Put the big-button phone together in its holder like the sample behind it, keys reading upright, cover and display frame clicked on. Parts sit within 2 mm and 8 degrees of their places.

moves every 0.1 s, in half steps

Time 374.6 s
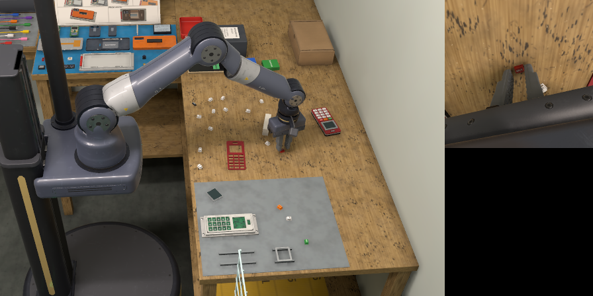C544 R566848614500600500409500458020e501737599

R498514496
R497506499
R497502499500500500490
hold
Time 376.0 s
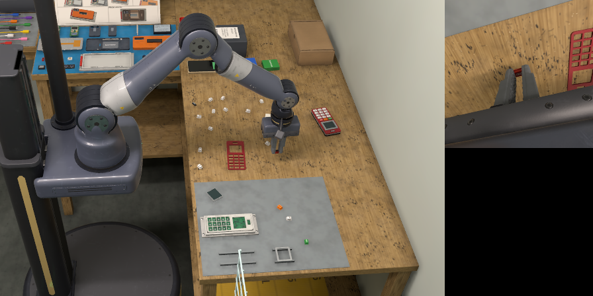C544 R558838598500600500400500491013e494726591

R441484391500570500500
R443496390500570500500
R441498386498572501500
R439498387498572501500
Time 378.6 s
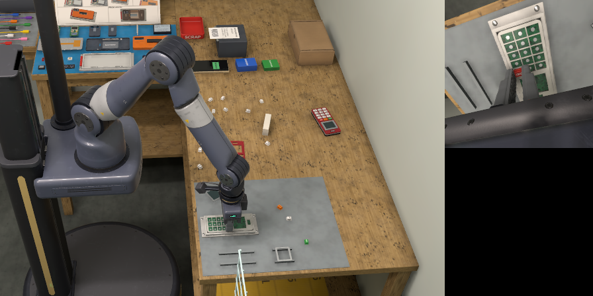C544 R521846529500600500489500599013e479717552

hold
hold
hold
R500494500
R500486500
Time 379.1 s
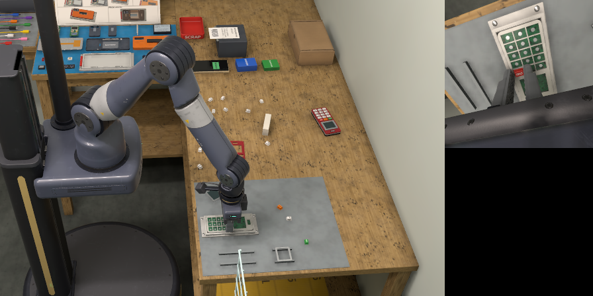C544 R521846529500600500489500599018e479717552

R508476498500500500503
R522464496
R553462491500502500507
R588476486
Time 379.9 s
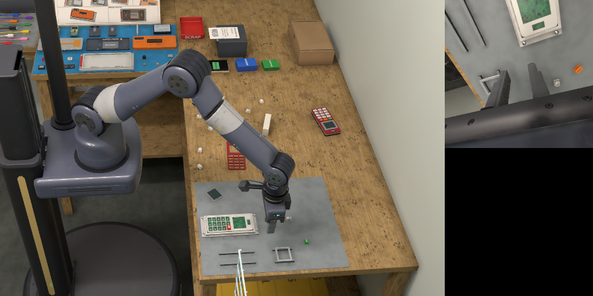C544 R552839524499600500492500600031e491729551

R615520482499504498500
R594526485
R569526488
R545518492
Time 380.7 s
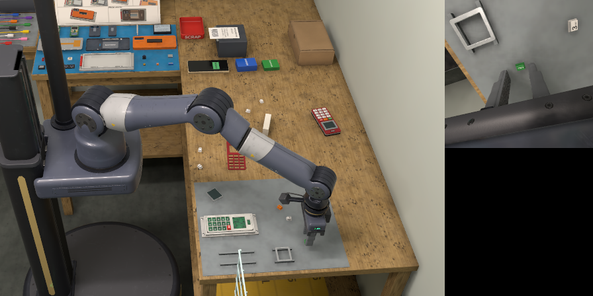C544 R577845520500600500494500600031e504754549

R499508503500504500490
R497520503
R497520503500502500500
R496512502
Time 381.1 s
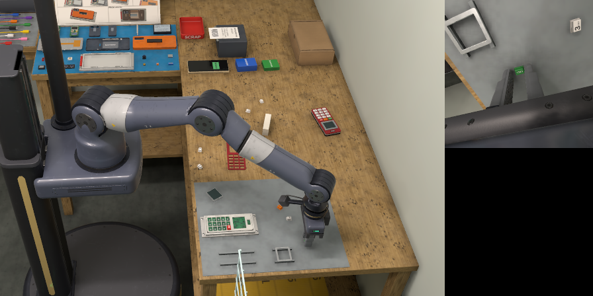C544 R577849520500600500496500600021e505755549

R498508501
R498504501500502500489
hold
hold
hold
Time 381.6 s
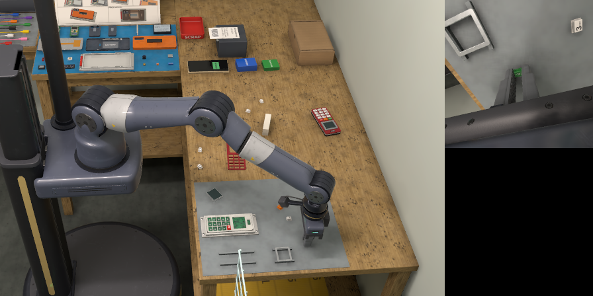C544 R576850521499600500497500600013e505756549

hold
R500492500
R496482502
R480466505499498498500
R459454512
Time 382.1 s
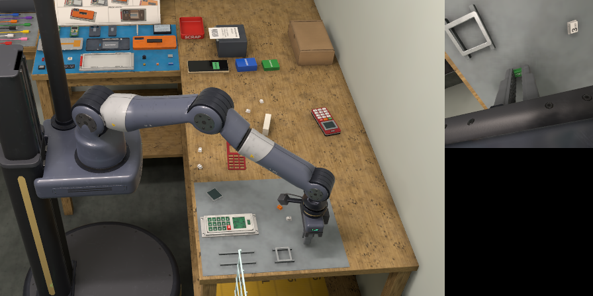C544 R575847521500600500496500600013e504752550

R426448521500498500500
R395452531500496500500
R376468537500496500500
R369488541501496502500
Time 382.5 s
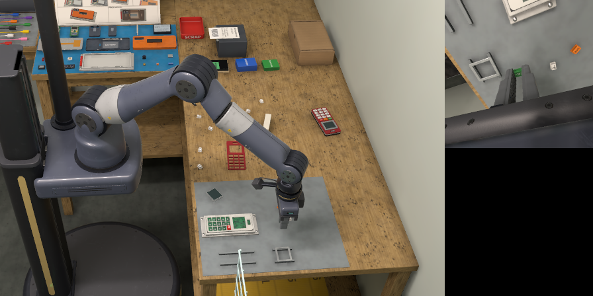C544 R555837527501600499493501600013e491729554

R370504538501496502500
R374510536501494502500
R390518533
R411524528501498502500
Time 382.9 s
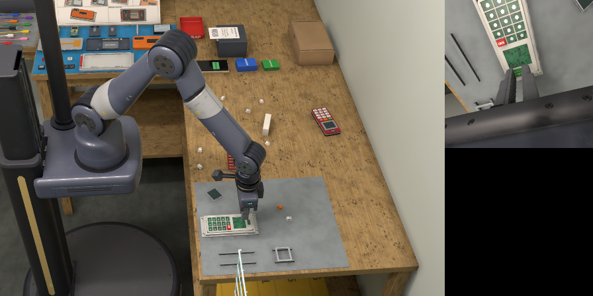C544 R529840535500600500490500599013e480716557

R440522517501498502500
R463514511
R483506506
hold
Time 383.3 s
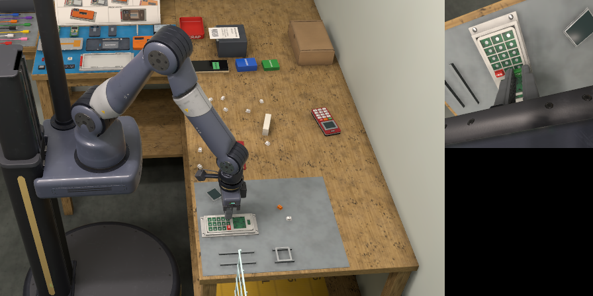C544 R520843538500600500489500599013e477714557

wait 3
R500500500
hold
R498500501
R498500501
hold
hold
R500508500
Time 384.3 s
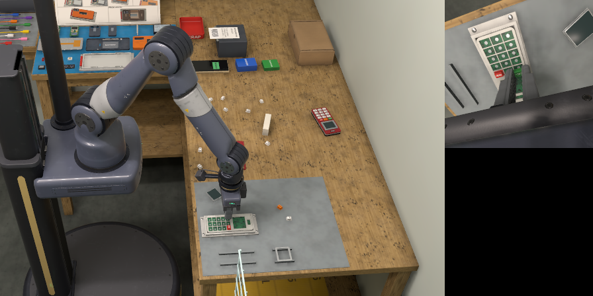C544 R520843538500600500489500599013e478714557

R500516500
R500514500
R498510501
R498506501
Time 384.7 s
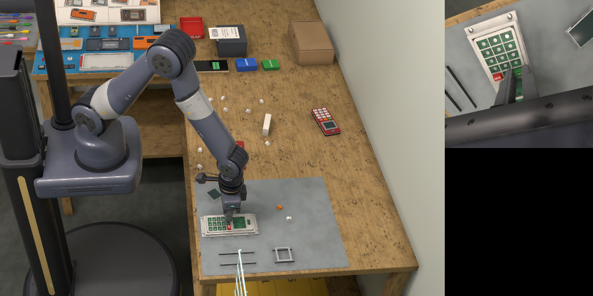C544 R520846538500600500489500599013e480716556

R498504501500500500505
hold
hold
R499490498
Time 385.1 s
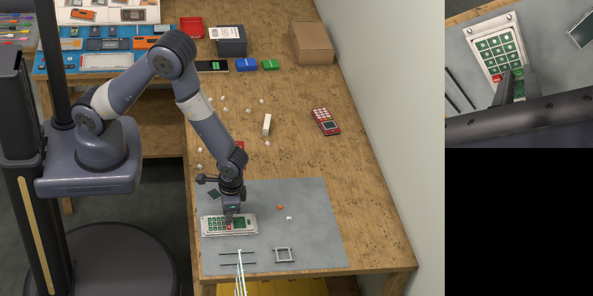C544 R520847538499600500489500599018e480716556

R498480501499498498503
R492468517499494498500
R483460539500488500507
R471466571500478500500
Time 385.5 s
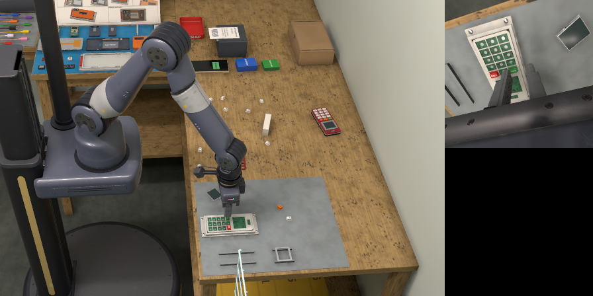C544 R519841542500600500484500599028e475711560

R461480602500470500503
R453492618501464502500
R451500622501462502500
R450510625502462499500
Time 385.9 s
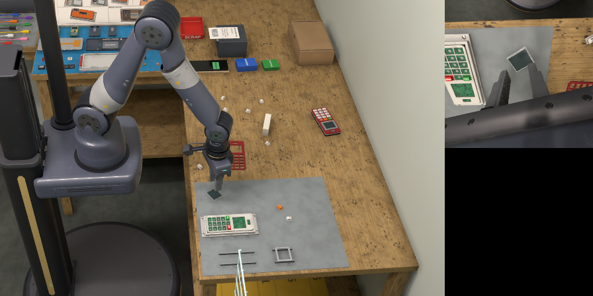C544 R510838566500600499460501592031e470705573

R452518619502464499500
R457526603503466501500
R468530583501472502500
R478526557500482500500
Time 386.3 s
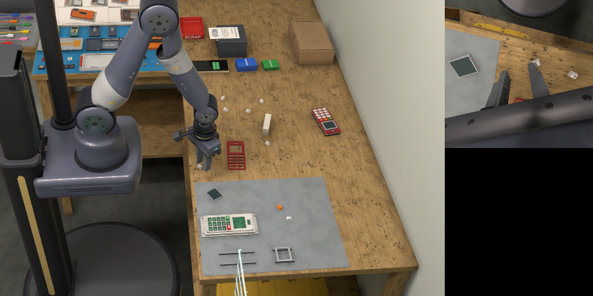C544 R501844588500600499439500579031e471706586

R485518535502490499500
R491508515
hold
hold
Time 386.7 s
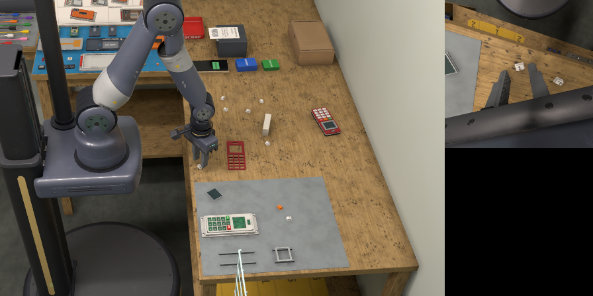C544 R499846593500600500435500576031e473707589

hold
R502510504500502500490
R503520505
R502520504500502500500
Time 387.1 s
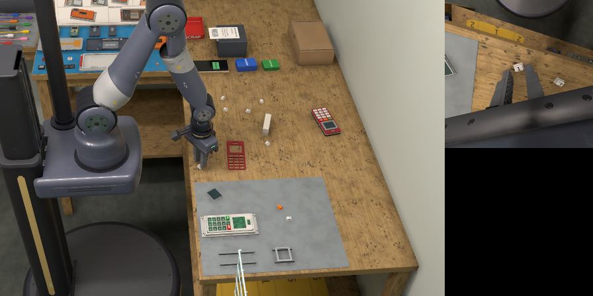C544 R499848594500600500436500577021e475709590

R500514500
R500508500
R500504500500500500489
hold
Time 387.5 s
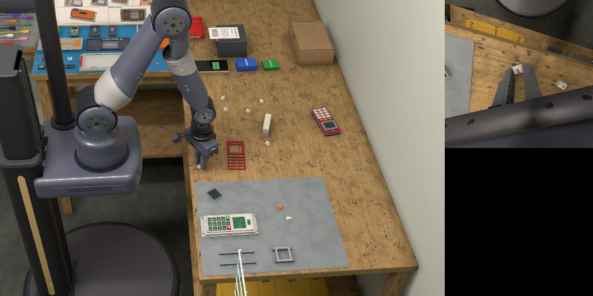C544 R500850594500600500436500577013e477710590

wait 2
R499498498
R499492498
R499484498500498500500
R500474491500488500500
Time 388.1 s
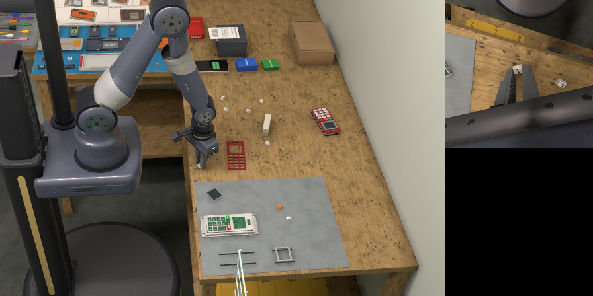C544 R500849594500600500436500577012e476709590

R505466478500472500500
R511458457502446499500
R518454439502422499500
R520464429500410500500
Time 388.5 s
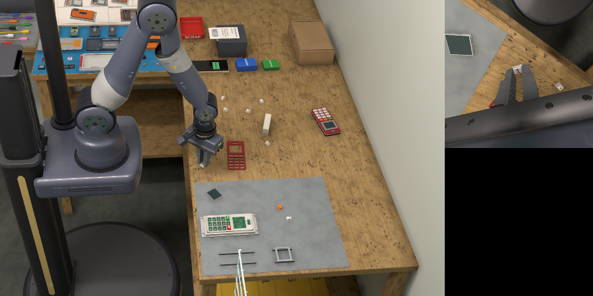C544 R502840586500600500412500547012e468704583

R521480426500404500500
R521492426500404500500
R521496426500404500500
R521498426499402498500
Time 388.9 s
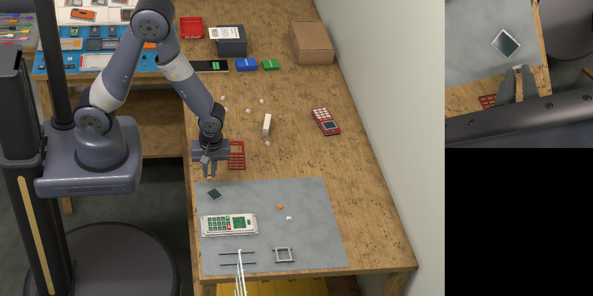C544 R507837570500600501402500479012e468704575

R523500426499402498500
R521504426500402500500
R521506426500402500500
R521512426499402498500
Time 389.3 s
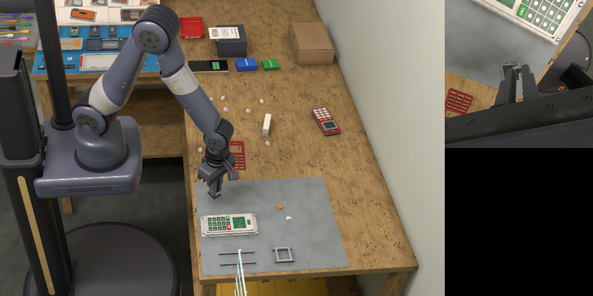C544 R511838553500600501441501419012e470707566

R520516429499406498500
R518518439500418500500
R513518452500434500500
R507514468497454499500
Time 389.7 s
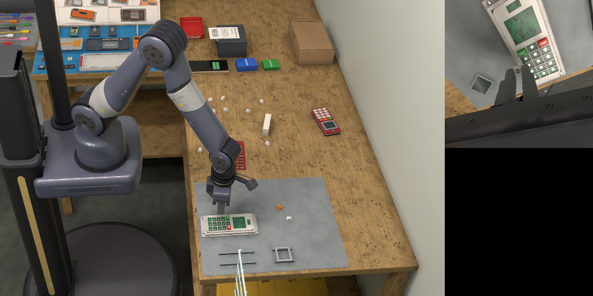C544 R515842540500600501498501400012e475712558

R504508480497474499500
R503504492500488500500
R501500497
hold
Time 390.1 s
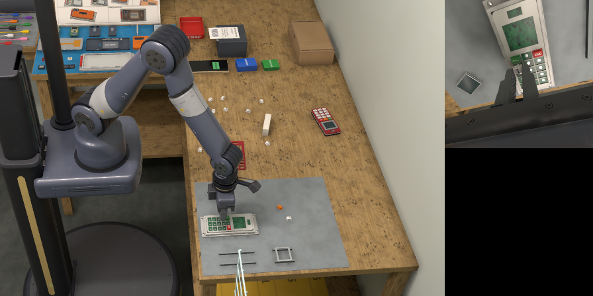C544 R516843537500600500511501401012e476713556

hold
R498506501
R496514500
R496514500
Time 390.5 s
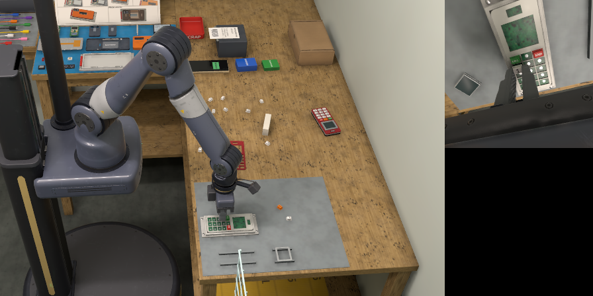C544 R516845537500600500511500401012e477714556

R498510501
R500506500
R500502500499500498505
hold
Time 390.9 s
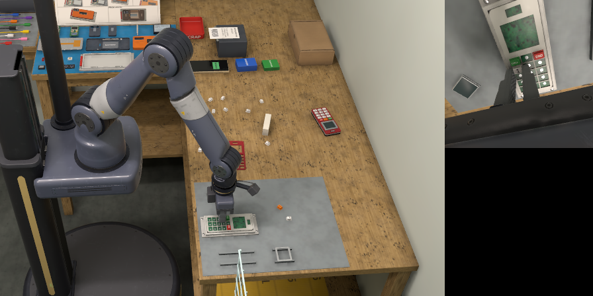C544 R516846537500600500511500401017e478715556

hold
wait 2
R500492500
R499482503
R496470515500500500503
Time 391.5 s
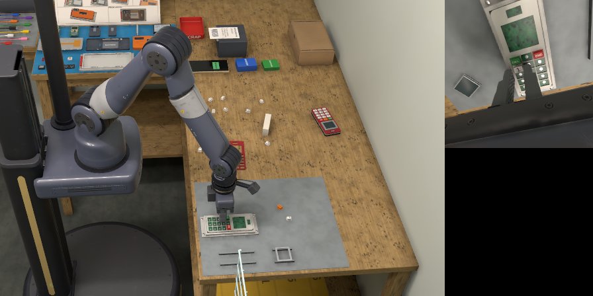C544 R516845537500600500511500401017e476713556

R489462534501502502507
R482466566500504500500
R475480593500506500505
R473492609500506500500
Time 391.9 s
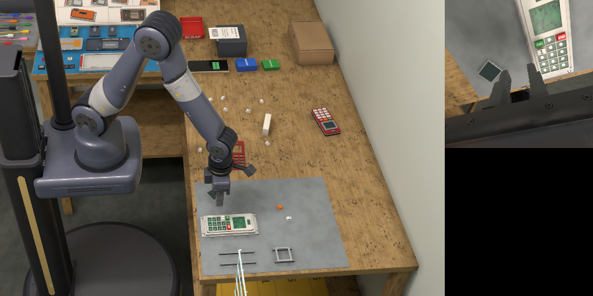C544 R513838551500600500508500400029e471707565

R472496612500506500500
R471500615500508500500
R471500613501508502500
R472502612503506501500
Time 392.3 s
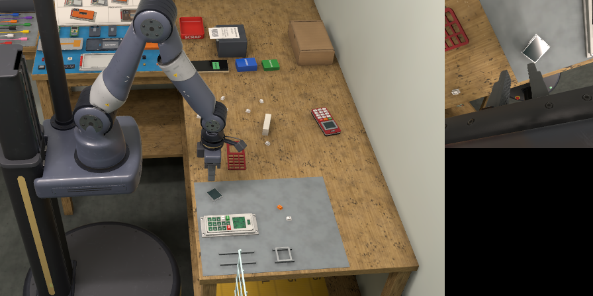C544 R507838575500600499503499400029e468704578

R471506615502506499500
R471514615502508499500
R472520612503508501500
R476526595501506502500
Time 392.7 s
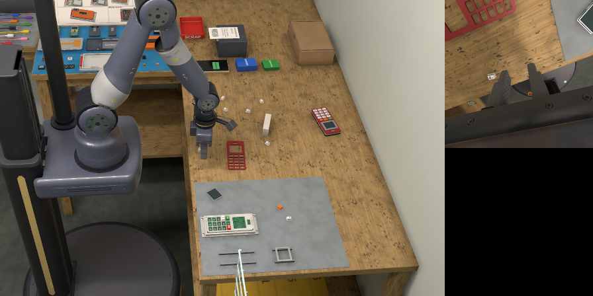C544 R501841600500600500498500400029e468705592

R482528576500504500500
R489524552
R494514529503502501500
R497506512
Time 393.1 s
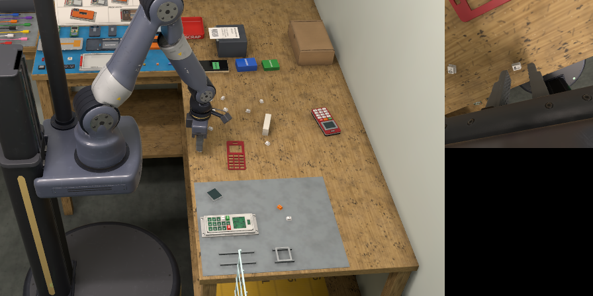C544 R498846612500600499496499400029e471708601

hold
hold
hold
hold
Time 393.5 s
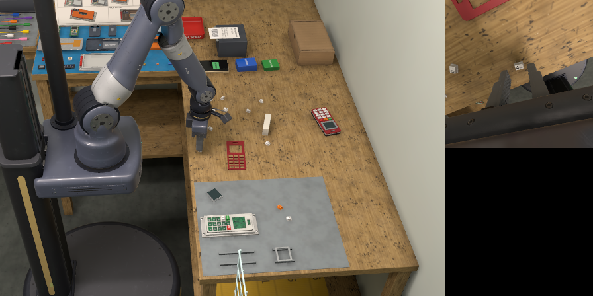C544 R498846613499600500495500400029e471708601

hold
hold
R501498497
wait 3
R495510498499500498491
R495520498
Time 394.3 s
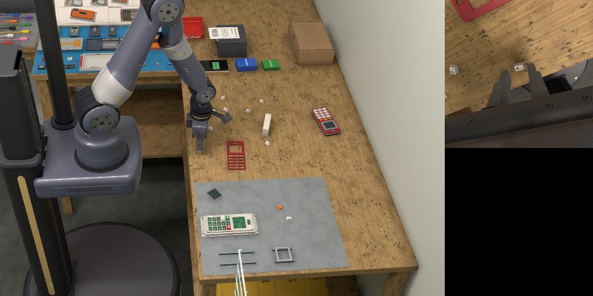C544 R498847613500600500495500400024e471709601

R496520500
R499514498
R499508498
R499504498500500500489
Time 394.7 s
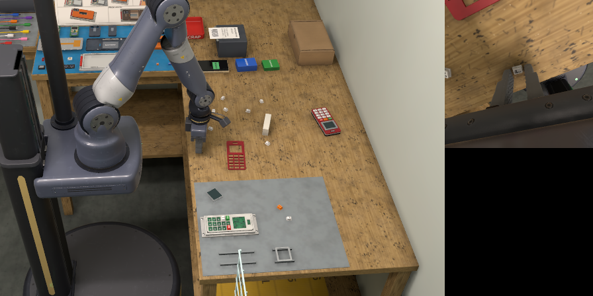C544 R498850613500600500495500400020e474711603

hold
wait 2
R500498500
R500492500
R498484496
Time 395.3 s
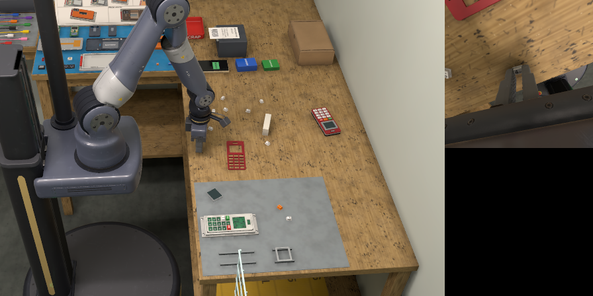C544 R498850613500600500495500400012e474711603

R501470484
R506458464501498502500
R513450432503496501500
R518452406502494499500
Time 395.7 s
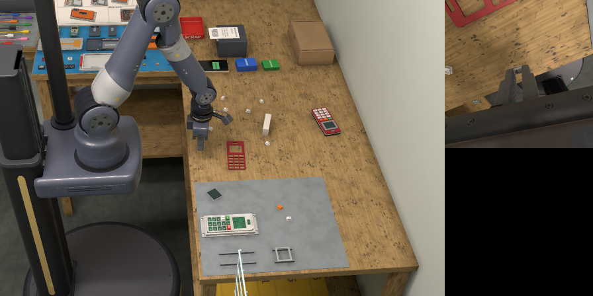C544 R499842605500600500497500400012e468705595

R520468391500494500500
R522486386498494501500
R522496386497492499500
R522500386499492498500
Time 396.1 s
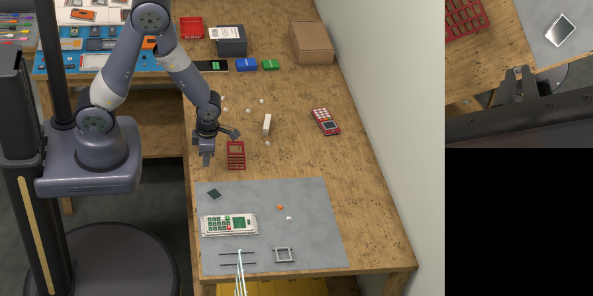C544 R504837581500600501502501400012e466703581

R523502383500492500500
R523504383498494501500
R523508383497494499500
R523514388497492499500
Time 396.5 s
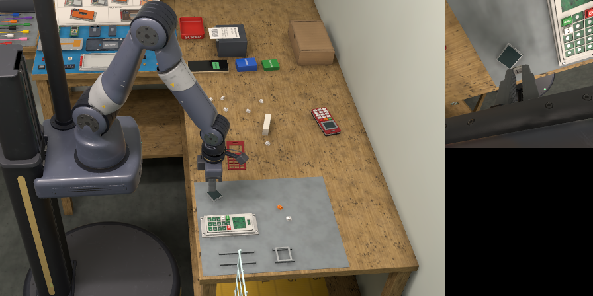C544 R509838556500600501507501400012e469705568

R520520400
R516524420498496501500
R511522447500496500500
R507514468
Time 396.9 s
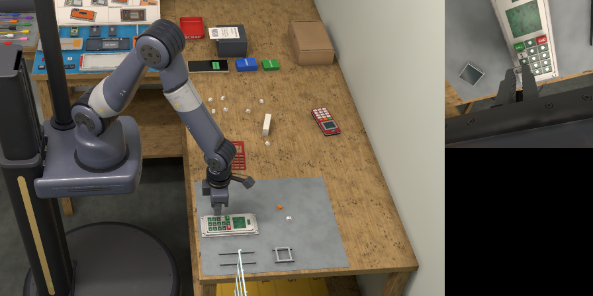C544 R512842539500600501510501401012e473711557

R502506486
R500502496
hold
hold
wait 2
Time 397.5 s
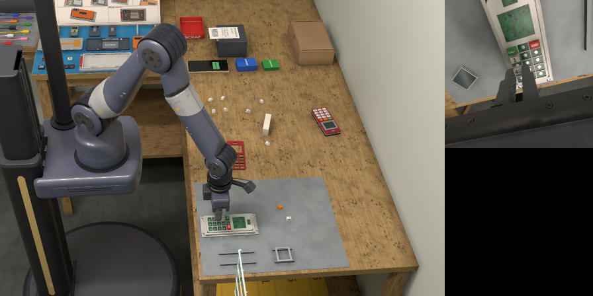C544 R513843537500600501511501401012e474712556

R499500503
hold
R499498503
hold
hold
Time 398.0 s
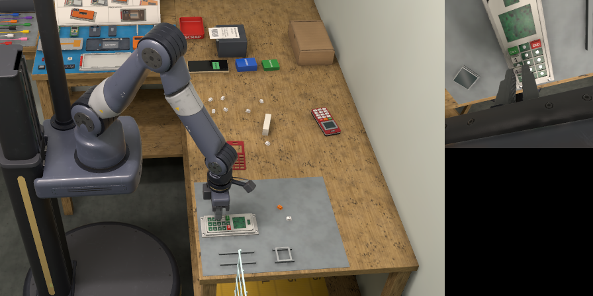C544 R513843537500600500511500401012e474712556

hold
R500508500
R500516500
R500516500
R500510500
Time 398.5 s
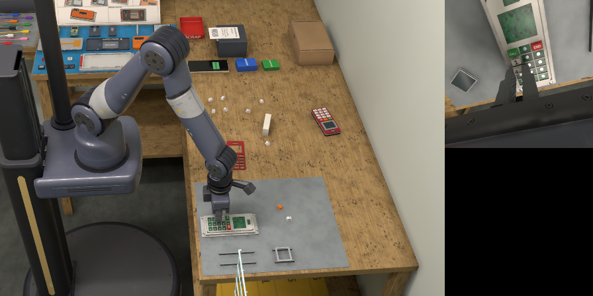C544 R513846537500600501511501401012e476713555

hold
R500502500500500500510
R500502500500500500505
hold
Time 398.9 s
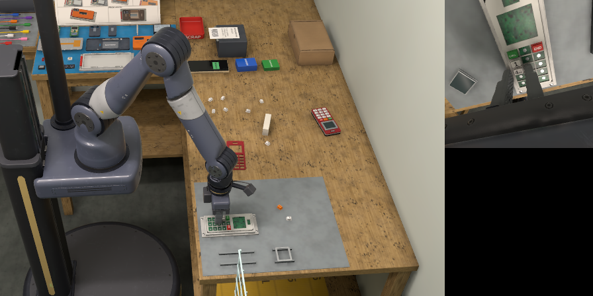C544 R513847537500600501511501401017e477714555

R498492501
R499482503
R503468516500498500500
R509460538500498500504
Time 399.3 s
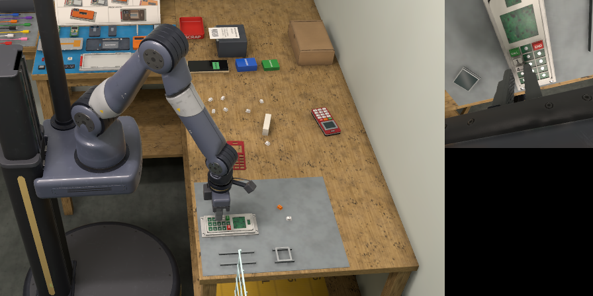C544 R513843538500600500511500401017e474712557

R518466573500496500500
R528480604500494500503
R532490622500492500500
R534496625500494500503
